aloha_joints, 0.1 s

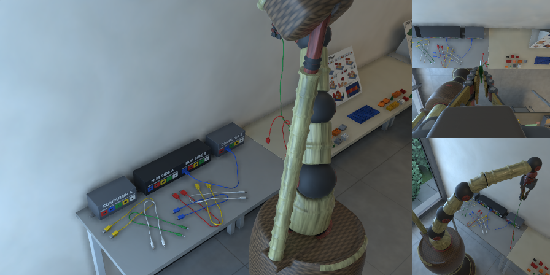R joints 30 29 1 51 0 98 -39, 609 -333 688, 1 -1 -100, 16 -99 1, 9. Torso joints 341. Base. Camera -592 879 1423, 65 -46 -61, -57 -82 3
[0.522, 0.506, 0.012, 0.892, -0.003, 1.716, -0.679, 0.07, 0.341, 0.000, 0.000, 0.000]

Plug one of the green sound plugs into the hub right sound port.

[0.523, 0.509, 0.005, 0.879, -0.004, 1.735, -0.680, 0.00, 0.341, 0.000, 0.000, 0.000]
